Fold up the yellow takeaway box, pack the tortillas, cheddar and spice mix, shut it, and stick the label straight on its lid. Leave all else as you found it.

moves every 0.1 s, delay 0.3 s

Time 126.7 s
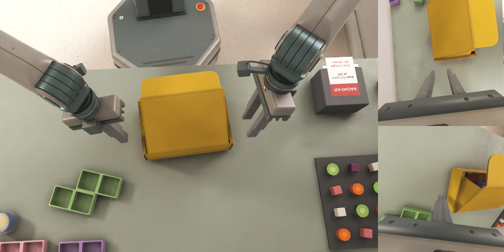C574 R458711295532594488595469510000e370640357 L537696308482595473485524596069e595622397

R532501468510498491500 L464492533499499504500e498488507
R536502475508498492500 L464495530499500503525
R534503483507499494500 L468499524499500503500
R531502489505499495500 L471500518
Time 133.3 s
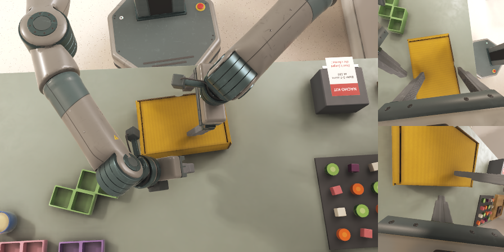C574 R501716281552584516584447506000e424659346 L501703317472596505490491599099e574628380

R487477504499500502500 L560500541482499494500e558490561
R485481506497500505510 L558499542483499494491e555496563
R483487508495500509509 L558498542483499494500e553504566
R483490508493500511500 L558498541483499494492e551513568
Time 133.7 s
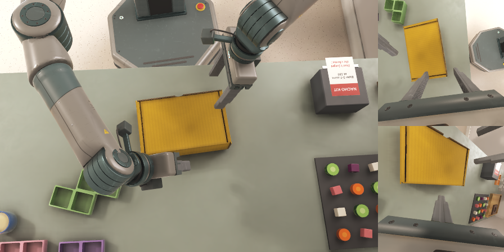C574 R498704281552584516585447507000e421651346 L523698332479596483488514598081e600618405

R482494509493500513500 L560499539483499494500e550523571
R481495509492500513506 L562500536483499494492e548535574
R480496509492501513500 L564502533482498493500e544547576
R479496510492501513504 L566503529482498493491e539560579
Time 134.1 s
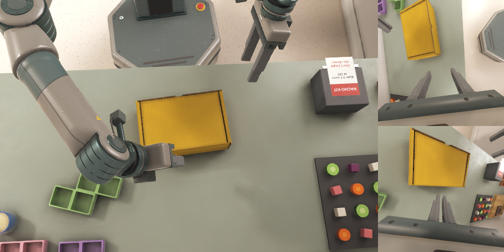C574 R492699283542590510590457510008e414644347 L544698347486591462488537592064e620621431

R479496510493500513500 L566504525483498494500e532570581
R480496510493500512504 L566504523484498494492
R481496509493500512500 L564505522484499494500
R481496509493500512504 L562505521484499494490
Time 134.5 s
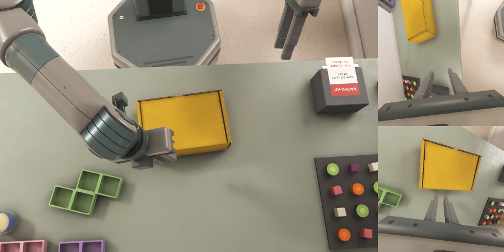C574 R487698286529596501595471512018e410637348 L565698357492582444490555583047e632635453

R480495509493500512500 L559509512482498493500e491569568
R480495509493500513500 L554515499481497493500
R484497507495500510500 L539514494485498494500
L520508495
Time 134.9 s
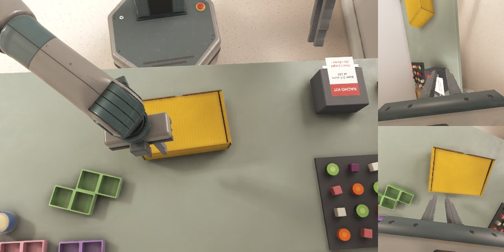C574 R480697289514599493598487514026e406630351 L588700365497569428493572569029e637666482

hold
R498499501
hold
hold
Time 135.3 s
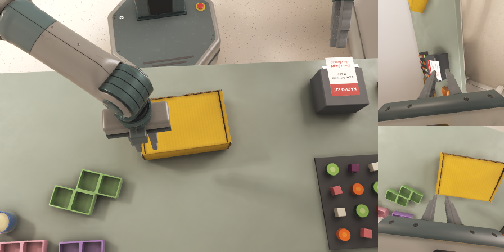C574 R475696292501599486599501514026e406625353 L603705364503555417497583555029e634679498

hold
L499503493e504489492
Re503498501 L499507485500499500500e506480483
L499508480
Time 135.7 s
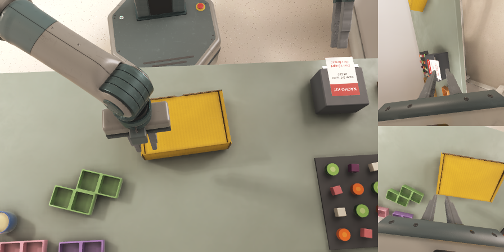C574 R474696292501599486599501514026e406625353 L604705364503555416497584555029e634679498

L499505481
L500502483
L500500485499500500492
L500499490
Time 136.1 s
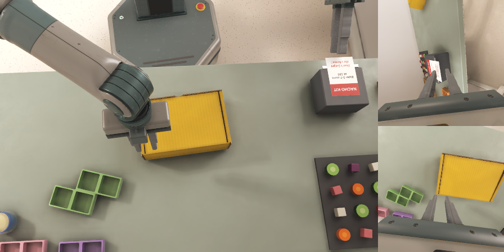C574 R474696291501599486599501514026e406624353 L604707359504555416497584555029e635674493

L499497496500500500479
L499495500
L499494501500500499470
L499495501
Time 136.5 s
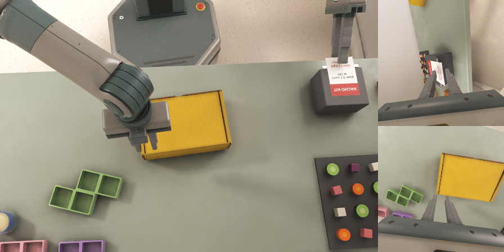C574 R475696292501599486599501514026e406624353 L604708354504554416496584554029e637670487

L499499501
hold
L499503502
L499494500
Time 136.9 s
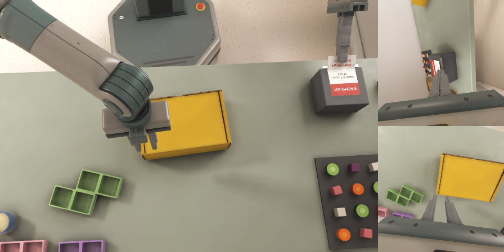C574 R474696292501599486599501514026e406624353 L604705353504553415497585553000e637670487

L499483498
L499469496
L498459495
L498455494
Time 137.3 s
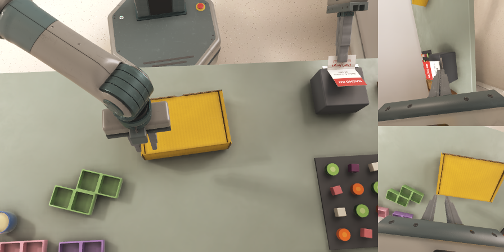C574 R474696292501599486599501514026e406624353 L604705353504553416497585553000e637670487

L494456493
L477465488
L458476484500499500500
L441487480
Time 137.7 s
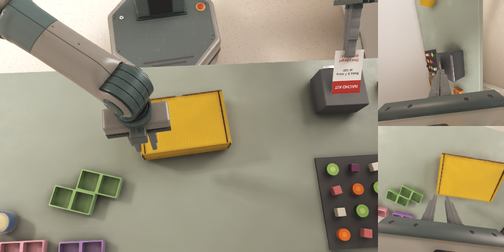C574 R474696292501599486599501514026e406624353 L604693351504555416497584554000e637666484

L434495479500498500500
L431499479
L430500479
L431500479499499500500e474463421
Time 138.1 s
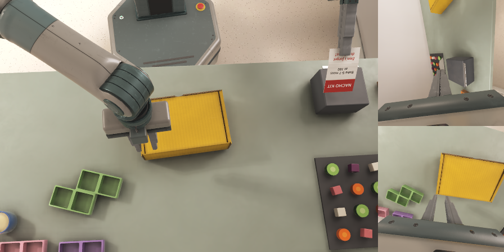C574 R475696292501599486599501514026e406624353 L592683345505555416497584555000e638656470

L431500479e466464420
L431500479500498500500
L430500479
L430500479
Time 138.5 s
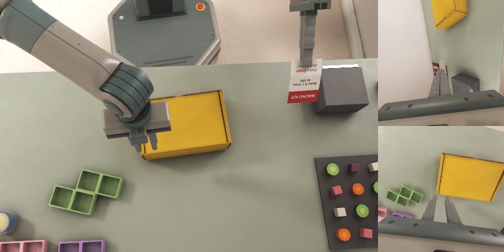C574 R475696291501599486599501514026e406624353 L568683337507555417496584555000e632642444

L431500479500499500500e442480430
L431500479e437483435
L431500479499499500500e434487440
L431500479500499501500e433491447
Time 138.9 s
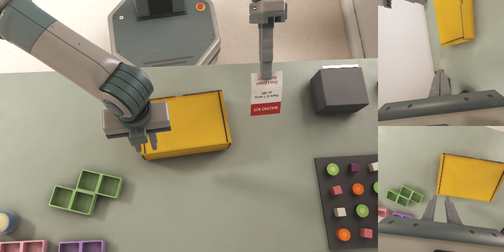C574 R474696291501599486599501514026e406624353 L543684329508555417495584555000e616632415

L431500479500499501500e431495452
L431500479500499500500e430498457
L435500481499499500500e434500464
L455499488
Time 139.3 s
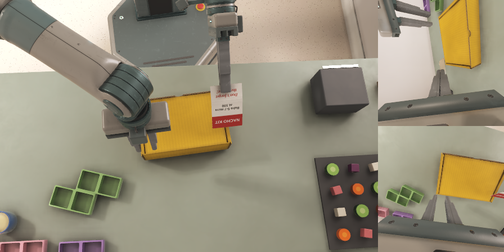C574 R474696291501599486599501514026e406624353 L519684321510555417494584554000e592626393

L479499495
hold
hold
hold
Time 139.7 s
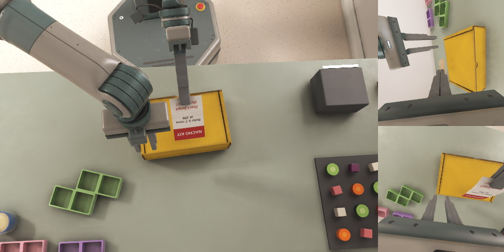C574 R474696291501599486599501514026e406624353 L496684314511555417493584554000e570624380

L499499501500500500500
hold
R505500502 L500504501
R515500505 L501512501
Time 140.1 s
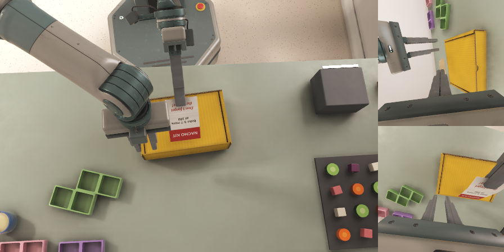C574 R474696292501599486599501514026e406624353 L495684314511554417492584554000e569624380

R524501507 L501519502
R528501508 L500521504
R528501508499501500500 L499521508
R528500508 L498520511
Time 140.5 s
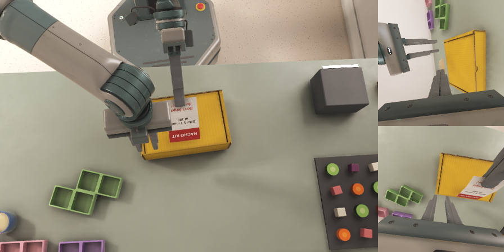C574 R476696292501599486599501514026e407624353 L495686314511554417492584554000e568626379

R528501508 L498519513
R527503507 L498519513
R525508506 L499521511e495512494
R522514506 L499522508
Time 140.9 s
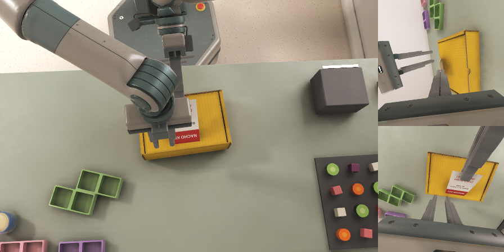C574 R487697295501599486599501513026e418624353 L494695316511554417492584554000e567632376

R516519504 L499518506
R508521503 L499511503
R502519501
R500517501
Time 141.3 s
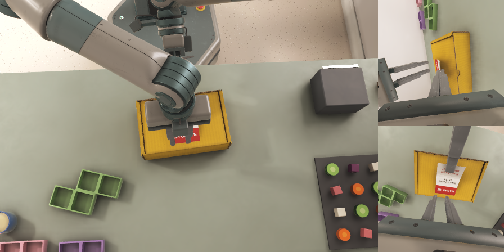C574 R495699296501599486599501513026e423626353 L494701319511554417492584554000e566635375

R499513501 L500499501500500500513
hold
L500499502
hold
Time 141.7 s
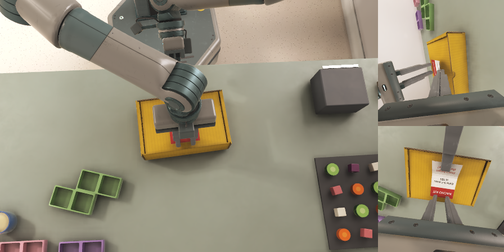C574 R498708297501599486599501513026e425630351 L494704320511554417492584554002e565637374

L500497500500500500503
L499494500
L498492510
L496493527
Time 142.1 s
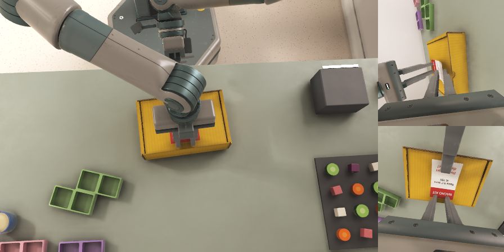C574 R498708297502599485599500513026e425630351 L494704320511554417492584554013e565637374

L495499539502500500493
L494508541504500500500e489501496
L496521531508500501492e493509496
L497534516511500501500e500517495
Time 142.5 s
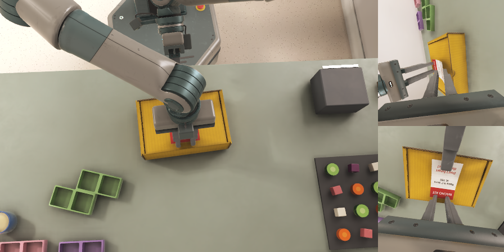C574 R498708297502599486599500513026e425630351 L494702324511554417492584554016e565635374

R499504506501500501500 L500537500511499501500e506520496
R497504515 L502527488508500501500
R496505524502500501500 L502514487505500501500
R495505529503500501500 L501504492
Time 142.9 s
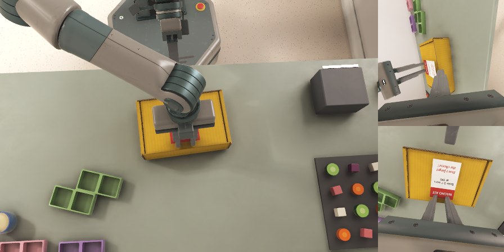C574 R498708297502599485599500513026e425630351 L492711335510562423492578562000e563640372

R496506530
R496506530504499501500e493495501
R496506531
R495506532504499501500
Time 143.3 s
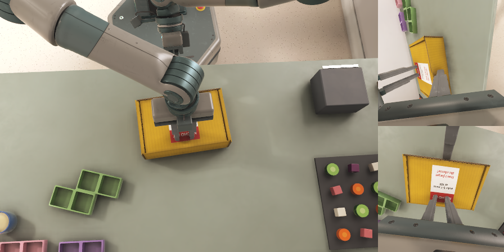C574 R497708302502599486599500513026e422628352 L492716332510567426491574566000e565641372

R495506532504499502500
R495506531
R496506527504500501500
hold
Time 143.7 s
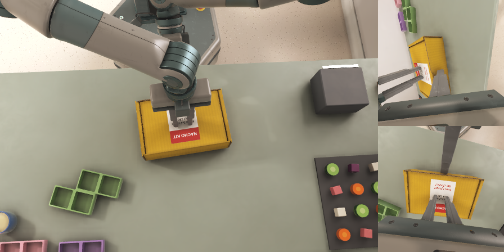C574 R496708312502599488599500513026e418625353 L492716331510567427491574567000e565641372

hold
hold
hold
hold
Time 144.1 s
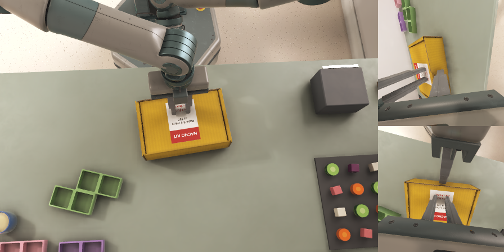C574 R494709319501600491599500513026e415623353 L492716331510567427491574567000e565642372

R500488504501499501500 L500493512
R498470504501499501503 L501486523499500500510
R491455503500499501503 L508477527499500500509
R480453502500500501506 L517473523500500500517
R469462500 L525472515
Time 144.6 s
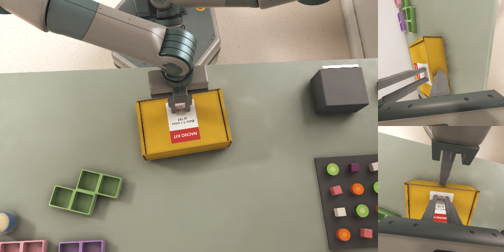C574 R494708320501600492599500513026e415623353 L492716332510567427491574567000e565641372

R461472498500500500504 L529474511500500500510
R455478498 L530474508
R453479499500500500504e460491510 L530474508500500499510e535481525
R452479499e461492511 L530473508
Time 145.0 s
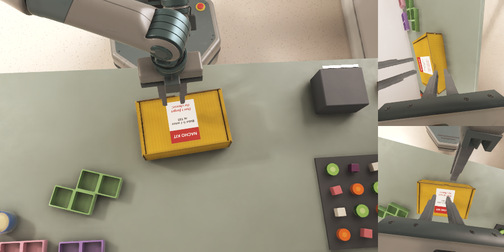C574 R489693321500600492599501514032e410616357 L497707340509567426491574566019e570635376

R455480499 L529474508
R469487500 L520483506
R485493500 L510491503
hold
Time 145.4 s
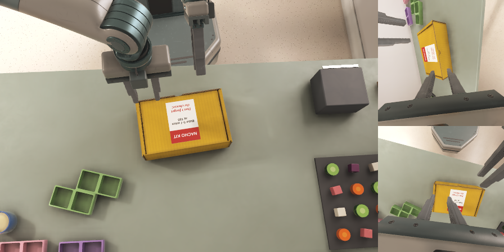C574 R472686319501600492599501514040e395612360 L508698343509567426491574566040e583628385

hold
hold
hold
hold
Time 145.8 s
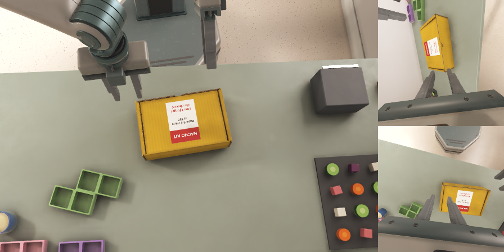C574 R464682319500600492599501514040e388612363 L514694344510567426491574567040e588626390

L500500501
hold
hold
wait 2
L500499501
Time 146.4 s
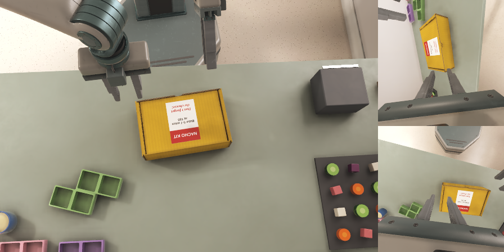C574 R464682319500600492599501514040e388611362 L514694344510567426491574566040e588626390

hold
hold
hold
L500499501
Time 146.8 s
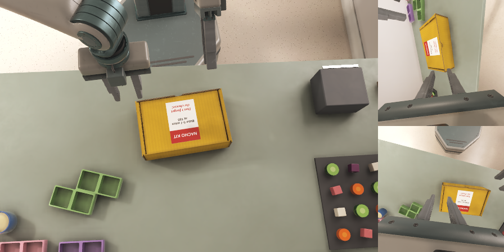C574 R464682319500600492599501514040e388611362 L514694344510567426491574566040e588626390

hold
hold
hold
hold
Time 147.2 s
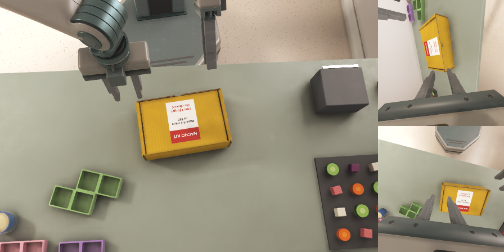C574 R465682319500600492599501514040e388611362 L514694344510567426491574566040e588626390

done
